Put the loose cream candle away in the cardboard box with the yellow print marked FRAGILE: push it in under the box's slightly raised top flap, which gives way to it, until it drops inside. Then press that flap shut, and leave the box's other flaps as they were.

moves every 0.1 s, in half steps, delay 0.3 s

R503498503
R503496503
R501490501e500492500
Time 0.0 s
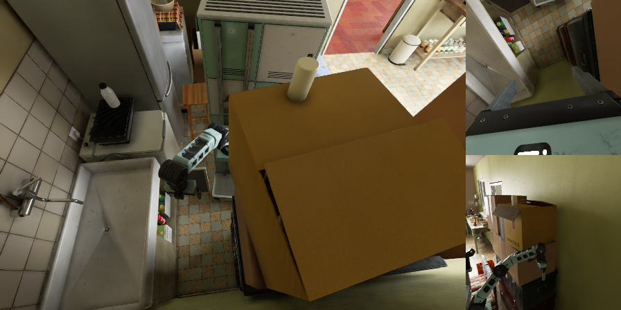C560 R459719325500600500600500492110e490702392

R500484503e500484500
R501476504e501476501
R503468503e501470501
R501460501e500462500
R501456501e500458500
R503450503e497460497
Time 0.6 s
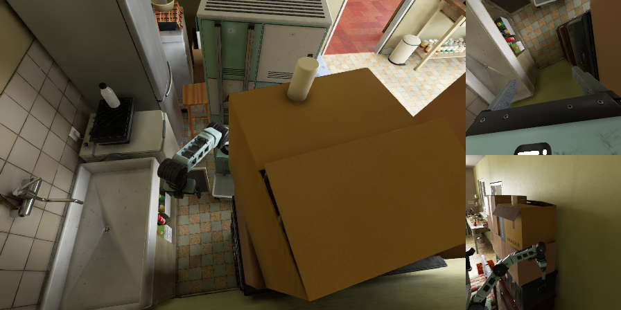C560 R458716325500600500600500492110e490699392

R503442503e493464490
R501446501e496462493
R501452501e497458497
R503456503e500456500
R503456503e500458500
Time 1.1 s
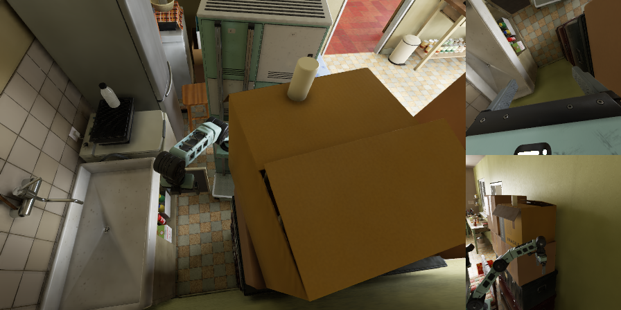C560 R459704325500600500600500492110e489689391

R503458503e501456501
R501456501e500456500
R501454501e500456500
R503452503e499456499
R503454503e501456501
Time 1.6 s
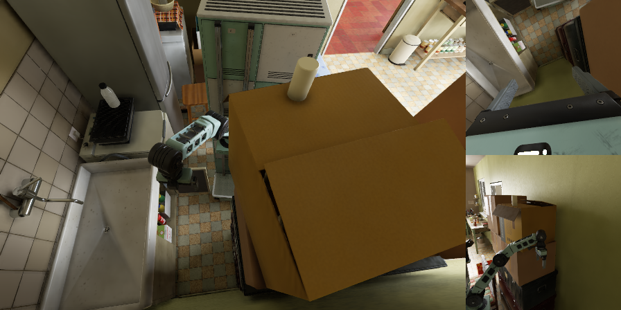C560 R459692325500600500600500492110e489678391

R503454503e500456500
R501456501e500458500
R501456501e501456501
R503454503e501454501
R503456503e500454503
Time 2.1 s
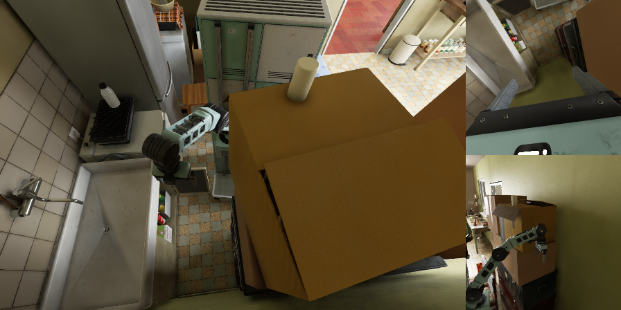C560 R459681325500600500600500492110e489666391

R503454503e500456500
R503454503e501456501
R503454503e500458500
R501456504e501456501
R501456504e500458500
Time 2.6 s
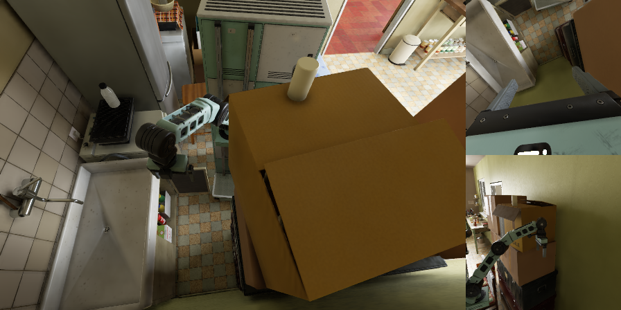C560 R458669324500600500600500492110e489655391

R503456503e500458500
R501456501e500458500
R501456501e500456500
R503456503e501456501
R503454503e500456500
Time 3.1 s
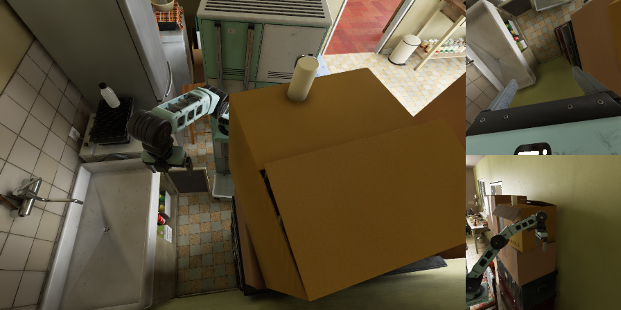C560 R459658325500600500600500492110e489643391

R503452503e500456500
R503452503e500456500
R503454503e500456500
R503456503e501454501
R503456503e500456503
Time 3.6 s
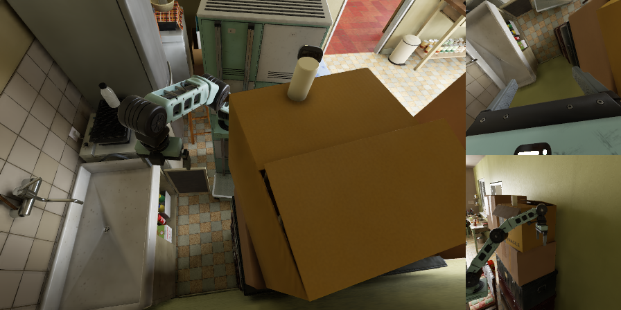C560 R459646324500600500600500492110e489632391

R503456503e501454504
R501462504e505450509
R503470503e507454510
R503476503e504470504
R503484503e501486501
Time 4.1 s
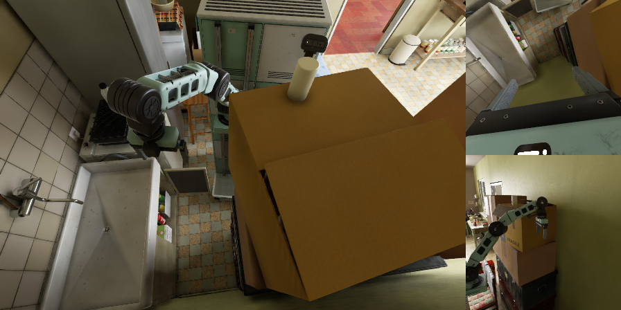C560 R459635324500600500600500492110e489620391

hold
hold
hold
R507484504496490501500
R515468508489476502500
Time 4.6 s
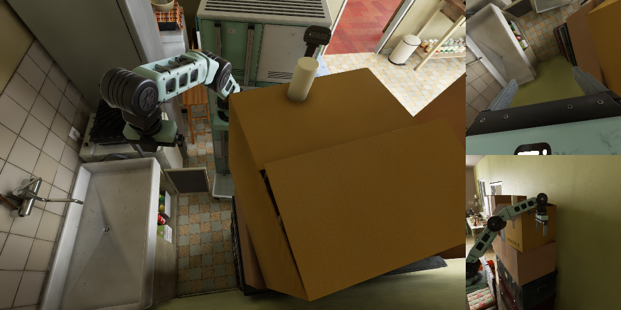C560 R459630324500600500600500492110e490613392

R522448512483462505500
R529434517477448508500
R537420522474434513500
R544410530474424516500
R551404537474416519500
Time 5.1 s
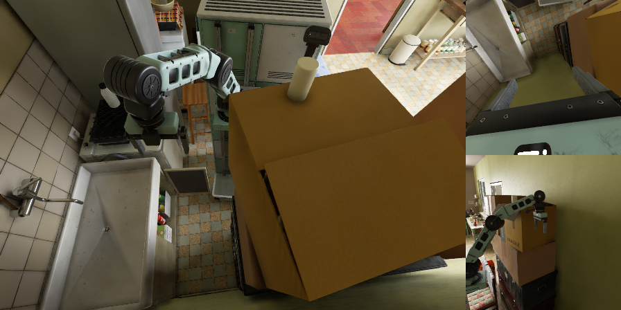C560 R461625325499600493600502508110e492610396

R552408541475416523500
R555414547478418526500
R559418551479418530500
R562424554481418532500
R566428556483418535500
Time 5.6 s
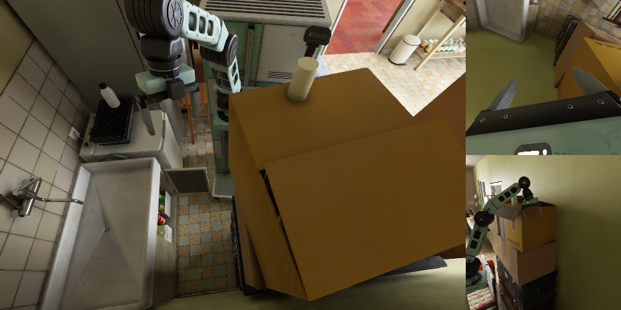C560 R472602333497595469571524566110e497602411

R573434555483418538500
R579442552483422538500
R586448551483422540500
R590450547483422543500
R595456540483426543500
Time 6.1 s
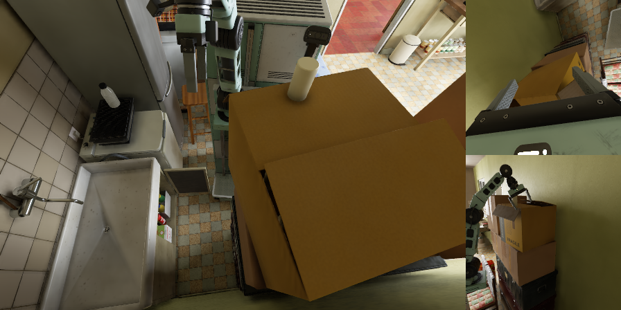C560 R488583346500588452497548588110e502598426

R599462533482426545500
R605464525480426549500
R603468516480430549500
R597474507482436545500
R589480502483442540500
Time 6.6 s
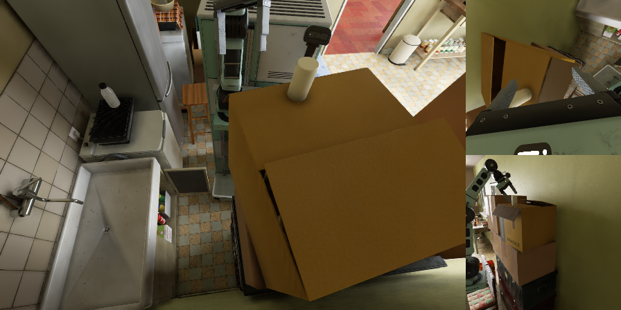C560 R513571357505580440426543552110e507597437

R574484494486454535500
R558488492489464527500
R541494491492474518500
R527498494493484512500
R514498498496492507500
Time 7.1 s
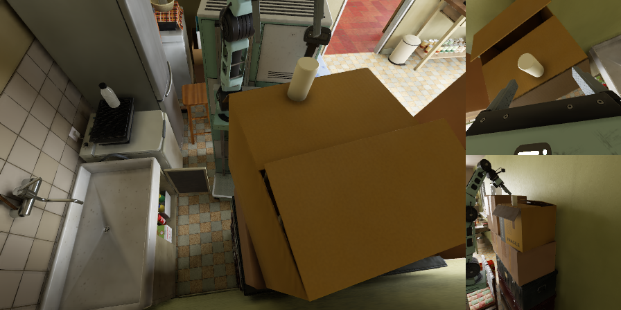C560 R536565358510572432401511498110e511597433

hold
R501500501
hold
hold
hold
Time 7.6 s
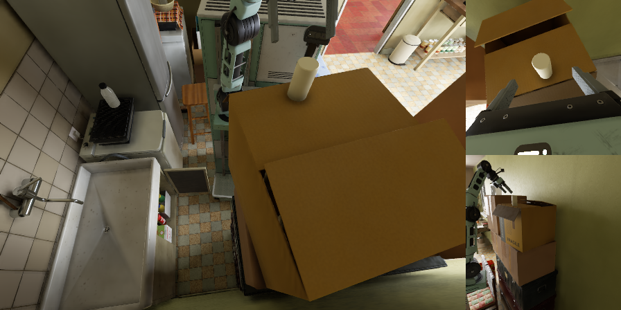C560 R543564357512570430401500483110e513598431

hold
hold
R503498503
hold
hold
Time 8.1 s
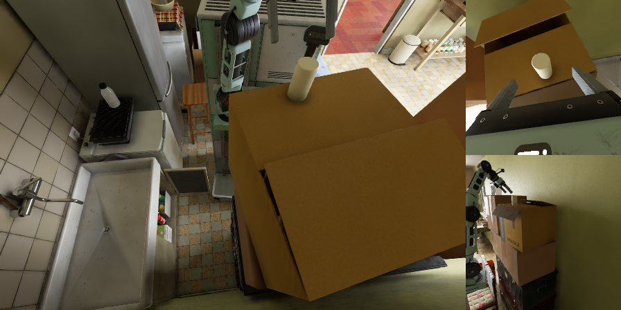C560 R542564356512570430401500484110e513598432

hold
R503506494
R506514486
R509526472
R513536461500500500467
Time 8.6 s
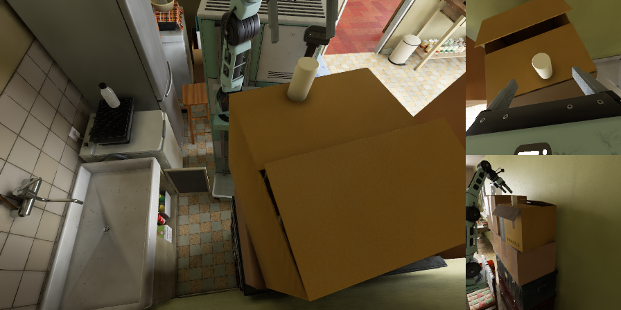C560 R543564357512570430401500484110e513598431

R511542454
R510542455500500500460
R510532466500500500460
R508520479500500500460
R503508492500500500480
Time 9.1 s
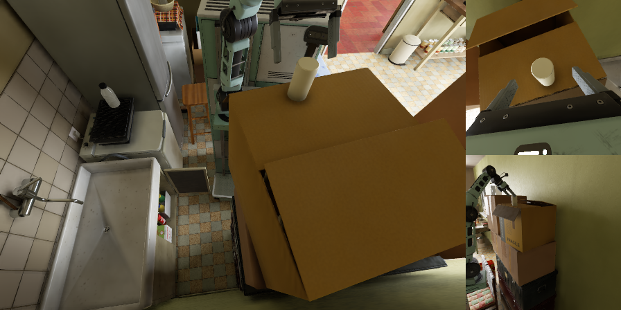C560 R545572348512571430401500484110e511597435

R501502499
hold
R503498503500500500460
R501498501500500500460
R501498501500500500460
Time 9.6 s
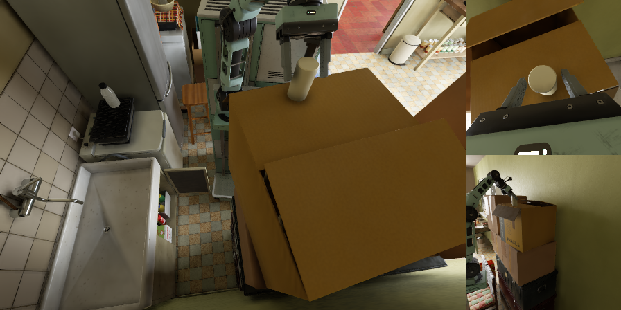C560 R546577342512571430401500484070e511597435

R500498503497500500490
R501498501499500501490
R503494500500500500490
R504490496
hold
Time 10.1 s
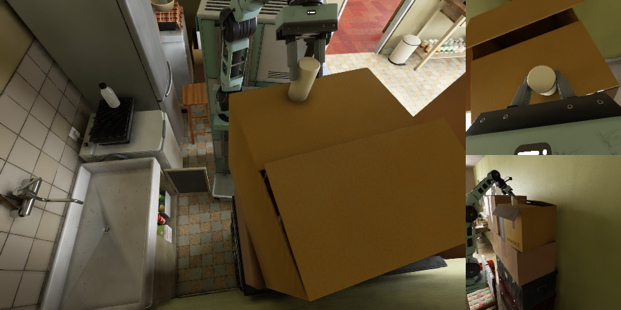C560 R546577342512571430401500484045e511597435

R503496500
hold
hold
hold
hold
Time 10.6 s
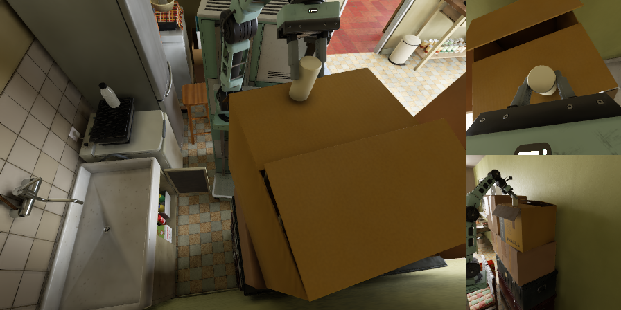C560 R546576341512571430401500484045e511597433

R496486496493500498500
R491476487486502497500
R481472474482504495500
R474476461478506494500
R469484447472506491500
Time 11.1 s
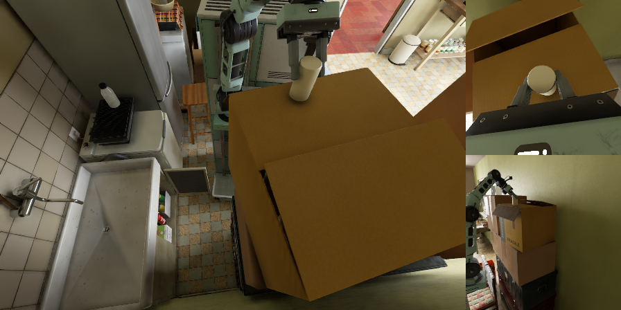C560 R546575341512569429401500484045e511597433

R464490438468506489500
R464498432466508488500
R468504434466508488500
R478506441469506488500
R486506450473506489500
